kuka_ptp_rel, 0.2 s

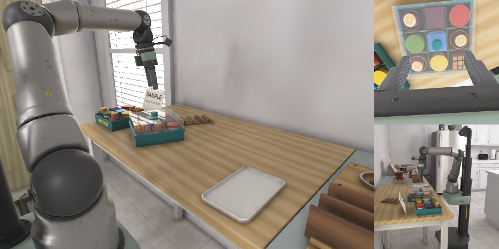R joints 89 -42 96 83 36 85 33, 450 332 210, 12 -7 -99, -38 -92 1, 80. Torso joints 424. Base. Camera -39 -409 339, 63 71 -31, 74 -67 -1

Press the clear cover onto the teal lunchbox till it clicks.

END
